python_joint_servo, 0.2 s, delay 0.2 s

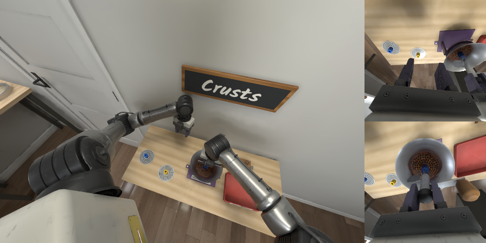R joints 71 -7 -99 82 72 -81 53, 406 160 1054, 0 0 -100, 63 -78 0, 29. L joints 8 46 -8 117 64 -114 60, 370 354 1078, -16 -16 -97, 48 -87 6, 49. Torso joints 551. Base. Camera 196 61 1688, 28 48 -83, 86 -51 0
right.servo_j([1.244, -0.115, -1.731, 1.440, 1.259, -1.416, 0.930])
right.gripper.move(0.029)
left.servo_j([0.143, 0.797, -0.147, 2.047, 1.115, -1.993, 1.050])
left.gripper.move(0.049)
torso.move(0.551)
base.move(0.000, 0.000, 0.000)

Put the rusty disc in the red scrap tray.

right.servo_j([1.343, -0.062, -1.636, 1.589, 1.340, -1.527, 0.980])
right.gripper.move(0.001)
left.servo_j([0.148, 0.793, -0.154, 2.045, 1.117, -1.992, 1.059])
